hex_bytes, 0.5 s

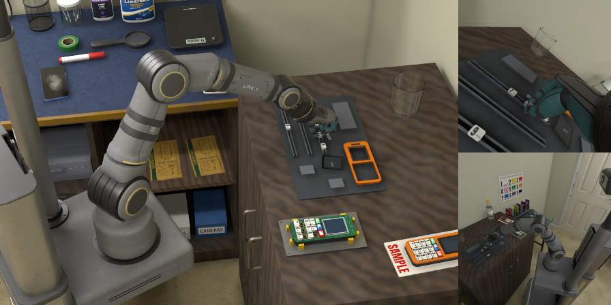R 206 1282 1360, -3 98 17, 99 0 14, 1, tips 13 30 105, 13 49 106, 6 37 62. Base. Camera 1305, -1 70 71, 100 1 0

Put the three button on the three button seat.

70D7AF678800800800FEF8008008008008008008008017D2800800800
